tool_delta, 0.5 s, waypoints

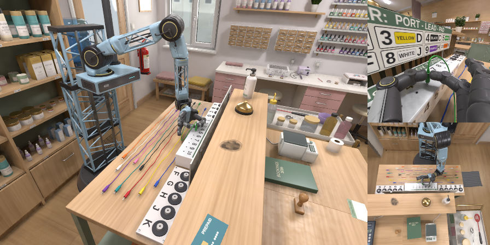R 91 577 901, 28 3 -96, -96 0 -28, 3, tips 0 -15 158, 30 95 176, 0 11 161, -30 95 176. Camera 682, 2 52 85, 100 -4 0

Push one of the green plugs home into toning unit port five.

R492499498500499500497t500516490i500501500m500475483r500500500
